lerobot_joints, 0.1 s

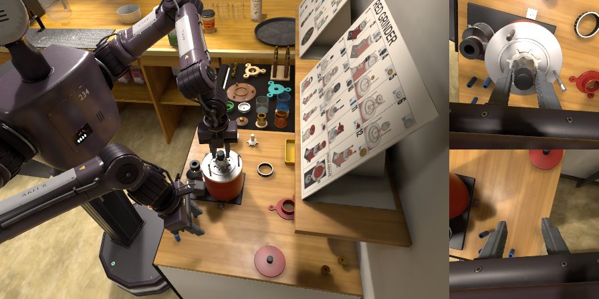R joints 115 40 -107 107 -66 5 -54, 538 -105 196, 32 20 -93, 53 -85 0, 47. L joints 125 27 -120 99 -73 28 91, 495 128 191, 0 0 -100, 92 40 0, 32. Torso joints 775. Base. Camera 777 -353 856, -32 57 -76, 91 41 -7
{"right_j1.pos": 114.6, "right_j2.pos": 40.2, "right_j3.pos": -106.6, "right_j4.pos": 107.1, "right_j5.pos": -65.8, "right_j6.pos": 4.7, "right_j7.pos": -53.5, "right_grip.pos": 42, "left_j1.pos": 124.6, "left_j2.pos": 26.9, "left_j3.pos": -119.9, "left_j4.pos": 98.9, "left_j5.pos": -72.6, "left_j6.pos": 28.0, "left_j7.pos": 91.4, "left_grip.pos": 29, "t1.pos": 774.5, "forward.pos": 0.0, "left.pos": 0.0, "turn_left.pos": 0.0}

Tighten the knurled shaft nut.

{"right_j1.pos": 114.6, "right_j2.pos": 40.1, "right_j3.pos": -106.6, "right_j4.pos": 107.1, "right_j5.pos": -65.8, "right_j6.pos": 4.7, "right_j7.pos": -53.5, "right_grip.pos": 42, "left_j1.pos": 124.5, "left_j2.pos": 26.9, "left_j3.pos": -119.8, "left_j4.pos": 98.7, "left_j5.pos": -72.8, "left_j6.pos": 28.1, "left_j7.pos": 118.3, "left_grip.pos": 29, "t1.pos": 774.6, "forward.pos": -0.1, "left.pos": -0.2, "turn_left.pos": 0.0}
